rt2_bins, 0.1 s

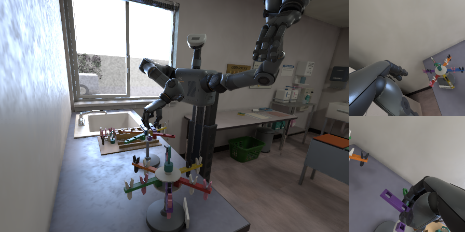R 550 176 246, 6 0 -100, 94 -34 6, 12, tips 16 33 123, 25 62 124, 6 61 125, -13 42 57. L 441 608 579, 0 0 -100, -100 0 0, 96, tips 17 13 122, 29 -106 123, 6 -107 125, -18 -107 121. Base. Camera 1024 818 535, -67 -69 -28, -73 68 6

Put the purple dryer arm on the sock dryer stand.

0 128 130 120 128 128 128 254 128 128 128 128 128 128 128 128 128 128 128 128 128 128 128 128 128 128 0 128 128 128 128 128 128 128 128 128 128 128 128 128 128 128
